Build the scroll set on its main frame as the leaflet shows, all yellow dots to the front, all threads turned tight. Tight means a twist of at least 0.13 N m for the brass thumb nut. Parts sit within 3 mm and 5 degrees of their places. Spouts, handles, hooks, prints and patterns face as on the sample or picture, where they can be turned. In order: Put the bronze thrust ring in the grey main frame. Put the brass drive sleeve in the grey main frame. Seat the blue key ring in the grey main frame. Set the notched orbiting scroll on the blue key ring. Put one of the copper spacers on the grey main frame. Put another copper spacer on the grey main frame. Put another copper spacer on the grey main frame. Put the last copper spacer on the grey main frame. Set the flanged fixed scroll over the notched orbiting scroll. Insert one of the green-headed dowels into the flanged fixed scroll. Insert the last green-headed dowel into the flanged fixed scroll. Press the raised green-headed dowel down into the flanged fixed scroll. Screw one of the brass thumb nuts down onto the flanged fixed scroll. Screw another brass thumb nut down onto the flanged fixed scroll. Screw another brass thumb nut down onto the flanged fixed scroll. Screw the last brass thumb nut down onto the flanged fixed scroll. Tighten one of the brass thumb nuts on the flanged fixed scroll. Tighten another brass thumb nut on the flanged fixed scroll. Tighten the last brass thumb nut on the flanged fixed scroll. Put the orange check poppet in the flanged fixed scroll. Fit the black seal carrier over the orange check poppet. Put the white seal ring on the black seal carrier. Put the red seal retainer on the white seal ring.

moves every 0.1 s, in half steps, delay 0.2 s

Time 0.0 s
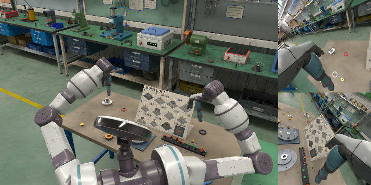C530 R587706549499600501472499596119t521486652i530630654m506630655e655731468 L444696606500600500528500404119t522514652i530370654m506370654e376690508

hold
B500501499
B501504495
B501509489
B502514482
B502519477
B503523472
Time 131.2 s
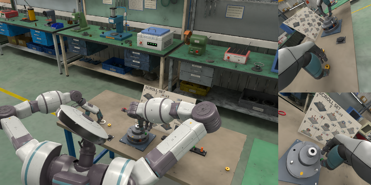C530 R511747558503600498565500576021t522538653i534579655m509579654e579659470 L416764601500600500400500494031t521468653i534417654m509416655e302703533

R516518512504500505500
R509528505e511522502
R504530500e509522505
R503526499
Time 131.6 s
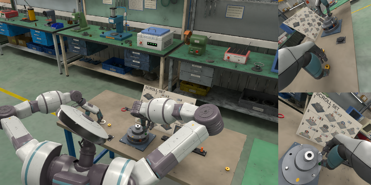C530 R514748562499600500565500576018t521539653i534577654m509577654e581661468 L416764601500600500400500494031t521468653i534417654m509416655e302703533

R504522498
R504524500
Rt501500500
hold
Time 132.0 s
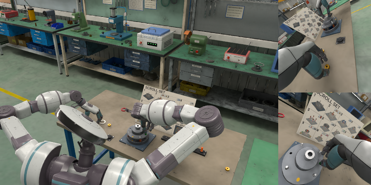C530 R514749561499600501565500576017t521540653i534577654m509577654e582663468 L416764601500600500400500494031t521468653i534417654m509416655e302703533

hold
hold
R508506498t500499500
R519490493501500498500t500499501
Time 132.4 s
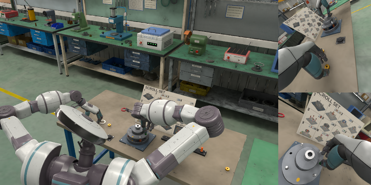C530 R514750561498600500565501576017t521540653i534577654m509577654e583663468 L416764601500600500400500494031t521468653i534417654m509416655e302703533

R543482484501496498500
R568478474501494498500
R591484462500494500500e556536401
R603490458502492501500
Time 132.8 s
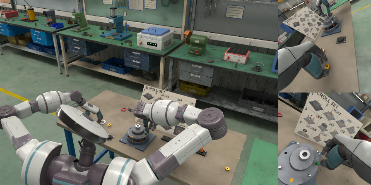C530 R522747559499600500563500578018t522538654i534577654m509577654e587664459 L416764601500600500400500494031t521468653i534417654m509416655e302703533

R612496459500492500500
R611494460501492498500
R609500459501492498500
R609506456500492500500e533570389
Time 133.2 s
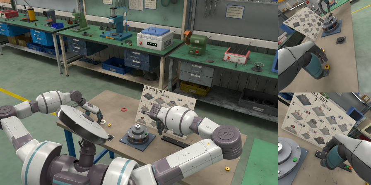C530 R544745551499600501559500581018t522539654i534577654m509577654e598674436 L416764601500600500400500494031t521468653i534417654m509416655e302703533

R611514457498492499500e527578399
R609520459498492499500
R608524461501492498500
R606522462501492498500
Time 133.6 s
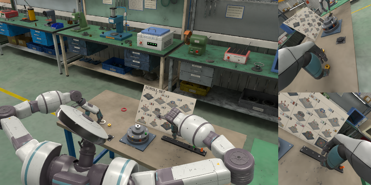C530 R564747543499600501554500584018t522539654i534577654m509577654e603685420 L416764601500600500400500494031t521468653i534417654m509416655e302703533

R593524463500492500500
R577526470500494500500
R549524481
R527518491
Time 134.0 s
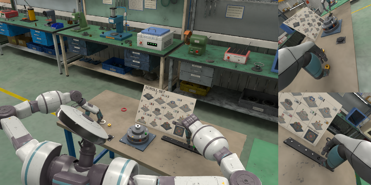C530 R586752535499600501549499587018t522539654i534577654m509577654e605701400 L416764601500600500400500494031t521468653i534417654m509416655e302703533

R508508498
hold
hold
hold
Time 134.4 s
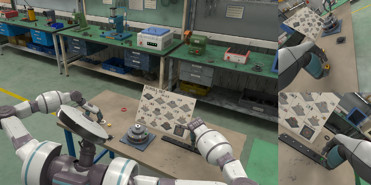C530 R589755534500600501549499587018t521539654i534577654m509577654e604703397 L416764601500600500400500494031t521468653i534417654m509416655e302703533

R500504500498498499500
R500508500
R500514500
R500518500
R500520500
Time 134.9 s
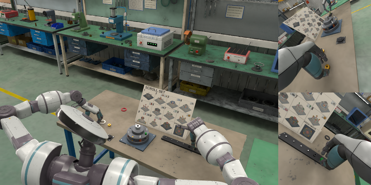C530 R589755534500600500548499588018t521539654i534577654m509577654e605703398 L416764601500600500400500494031t521468653i534417654m509416655e302703533

R500520500
R500516500
R500510500
hold
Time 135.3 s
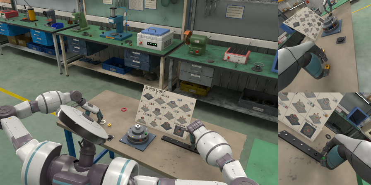C530 R589759534500600500548500588018t521539654i534577654m509577654e605704398 L416764601500600500400500494031t521468653i534417654m509416655e302703533

hold
hold
Rt500505499i500497500m500497500
Rt500507499i500496500m500496500
Ri500496500m500496500
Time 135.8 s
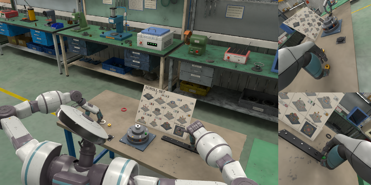C530 R589760534500600501548499588017t522539654i534577654m509576654e605704398 L416764601500600500400500494031t521468653i534417654m509416655e302703533

Rt500504500i500496500m500495500
Rt500503500i500496500m500496500
Ri500496500m500495500
Rt500499500i500495500m500498500
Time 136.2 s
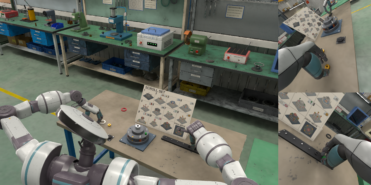C530 R589760534500600501548499588006t522545653i534572654m509571654e605704398 L416764601500600500400500494031t521468653i534417654m509416655e302703533

Rt500502499i500499499m500499499
Rt500506498i499499499m500499499
Rt501509498i499499499m500498499
R500498500
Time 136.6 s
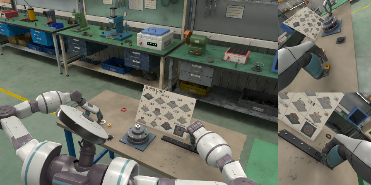C530 R589760534500600501548499588004t522545653i534569654m509569654e605704398 L416764601500600500400500494031t521468653i534417654m509416655e302703533

R500494500i499497499m500497498
R495486504i499495498m500496498
R484478514500498500500
R466470528500494500500
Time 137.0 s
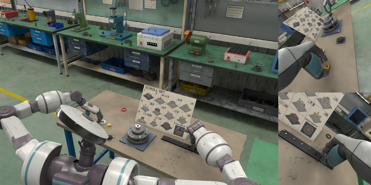C530 R589760534500600500548499588002t522548653i533571655m509569654e605704398 L416764601500600500400500494031t521468653i534417654m509416655e302703533

R447468548500490500500
R432466561500488500500e500444573
R423466568500488500500e496440582
R419468570500486500500e492438586
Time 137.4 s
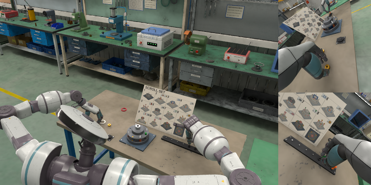C530 R581754541500600501544499590002t522547653i534570654m509569654e605698404 L416764601500600500400500494031t521468653i534417654m509416655e302703533

R418466572500486500500e487438590
R418466572500486500500
R419466570500486500500
R419466570502486501500
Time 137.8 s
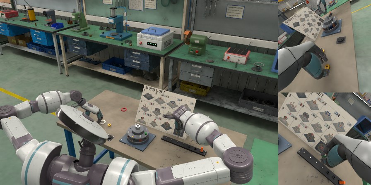C530 R563746557500600500534500594002t522547653i534570654m509569654e602682427 L416764601500600500400500494031t521468653i534417654m509416655e302703533

R417468566502486501500
R412470556502486501500e470460576
R405474540502486501500e471466567
R400480525502486501500e472470558
